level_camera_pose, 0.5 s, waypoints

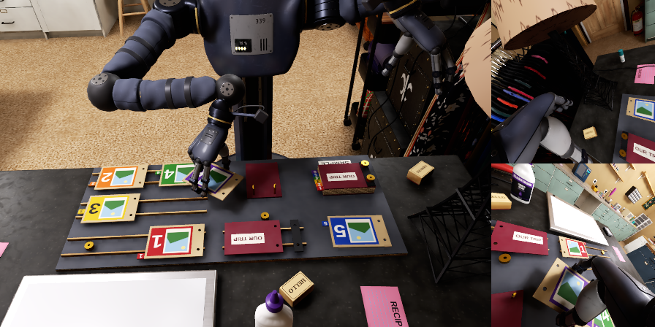R -102 663 671, -1 100 -1, -57 -1 -82, 86, tips 15 -3 124, 23 99 126, 6 98 125, -10 40 57, -22 40 52. L 339 422 711, 0 100 0, -76 0 65, 96, tips 15 12 123, 21 -106 124, 4 -106 125, -13 -107 122, -28 -104 102. Base. Camera 1491, -2 68 74, 100 4 0
R475666418499600499443499418086t500500500i500500500m500500500r500500500l500500500 L585605428500600500424500565096t500500500i500500500m500500500r500500500l500500500 B500500500

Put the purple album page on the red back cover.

R496666428498600499405498469071t500510502i500497501m500491500r499502499l500502498 L585606428500600500424500565096
